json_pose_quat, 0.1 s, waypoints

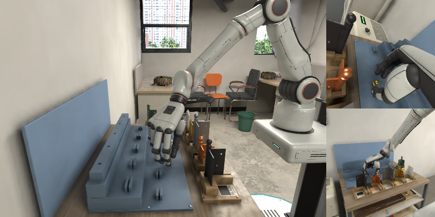R 632 191 -3, 5 7 -100, 57 82 8, 36, tips 22 38 177, 34 94 178, 8 96 178, -14 58 94, -30 56 84. Base. Camera 675 801 359, -3 -96 -29, -100 4 0
{"arm": {"position": [0.632, 0.191, -0.003], "rotation": [0.013, 0.302, 0.953, 0.039], "gripper": 0.036, "thumb": [0.022, 0.038, 0.177], "index": [0.034, 0.094, 0.178], "middle": [0.008, 0.096, 0.178], "ring": [-0.014, 0.058, 0.094], "little": [-0.030, 0.056, 0.084]}, "base": [0.000, 0.000, 0.000]}

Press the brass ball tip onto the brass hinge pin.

{"arm": {"position": [0.632, 0.190, -0.017], "rotation": [0.014, 0.300, 0.953, 0.037], "gripper": 0.025, "thumb": [0.022, 0.042, 0.177], "index": [0.034, 0.086, 0.178], "middle": [0.009, 0.090, 0.178]}}
